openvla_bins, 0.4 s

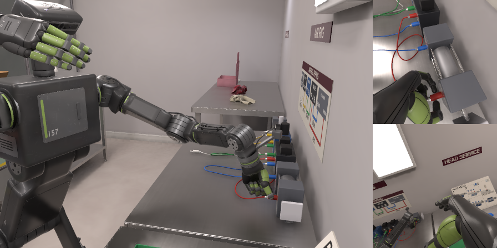R -244 -148 647, 60 38 70, 73 9 -68, 96, tips 15 -12 123, 21 106 124, 4 106 125, -13 107 122, -28 104 102. L 257 232 922, 35 90 -28, -18 -23 -96, 9, tips 18 -30 106, 23 -63 109, 7 -45 63, -10 -43 55, -23 -42 50. Base. Camera 520, 0 -96 -28

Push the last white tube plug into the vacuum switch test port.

128 128 128 128 128 128 255 128 128 128 128 128 128 128 128 128 128 128 128 128 128 128 120 110 129 128 128 128 36 128 128 128 125 128 127 128 128 134 128 129 133 129 129 132 128 128 128
